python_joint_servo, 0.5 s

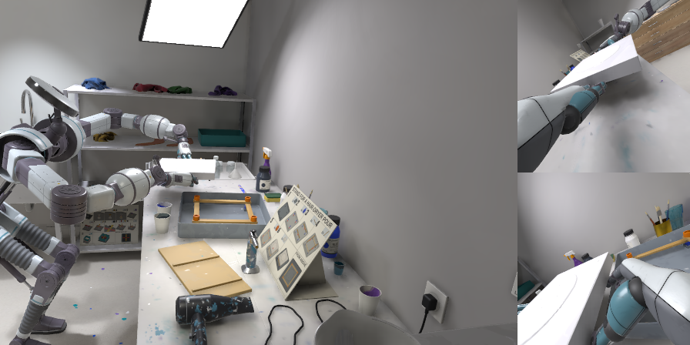R joints 115 51 -84 116 48 -27 109, 763 24 932, 2 88 -47, 100 -1 1, 80, tips 22 -13 151, 22 119 155, 8 54 93. L joints -32 105 63 93 137 -57 -62, 722 423 879, 3 -17 -98, -43 89 -17, 34, tips 73 -128 92, 38 -175 122, 7 -190 126. Torso joints 274. Base. Camera 938 -1932 1560, 10 96 -27, 99 -8 8
right.servo_j([2.006, 0.896, -1.469, 2.028, 0.839, -0.468, 1.894])
right.gripper.move(0.080)
right.move_thumb(0.022, -0.013, 0.151)
right.move_index(0.022, 0.119, 0.155)
right.move_middle(0.008, 0.054, 0.093)
left.servo_j([-0.557, 1.837, 1.097, 1.625, 2.390, -0.998, -1.074])
left.gripper.move(0.034)
left.move_thumb(0.073, -0.128, 0.092)
left.move_index(0.038, -0.175, 0.122)
left.move_middle(0.007, -0.190, 0.126)
torso.move(0.274)
base.move(0.000, 0.000, 0.000)

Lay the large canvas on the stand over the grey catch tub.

right.servo_j([2.170, 0.969, -1.653, 1.830, 1.529, -0.279, 1.233])
right.gripper.move(0.077)
right.move_thumb(0.023, -0.010, 0.151)
right.move_index(0.023, 0.118, 0.155)
left.servo_j([-0.583, 2.012, 1.090, 1.617, 2.403, -0.838, -0.968])
left.gripper.move(0.037)
left.move_thumb(0.072, -0.128, 0.092)
left.move_index(0.038, -0.181, 0.115)
left.move_middle(0.007, -0.189, 0.126)
